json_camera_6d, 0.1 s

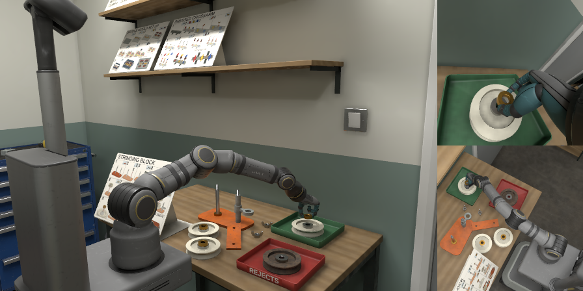R 341 266 1298, 3 86 51, 100 -4 1, 16, tips 13 18 104, 13 57 105, 6 38 53. Base. Camera 574, -2 -98 -18
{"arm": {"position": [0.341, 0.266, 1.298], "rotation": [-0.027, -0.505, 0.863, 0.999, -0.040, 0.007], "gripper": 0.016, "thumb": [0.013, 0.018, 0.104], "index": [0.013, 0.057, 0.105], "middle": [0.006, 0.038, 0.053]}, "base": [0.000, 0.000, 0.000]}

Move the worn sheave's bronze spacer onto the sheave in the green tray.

{"arm": {"position": [0.343, 0.271, 1.304], "rotation": [-0.024, -0.506, 0.862, 0.999, -0.043, 0.003], "gripper": 0.001, "thumb": [0.014, 0.030, 0.102], "index": [0.015, 0.045, 0.102], "middle": [0.006, 0.037, 0.054]}, "base": [0.000, 0.000, 0.000]}
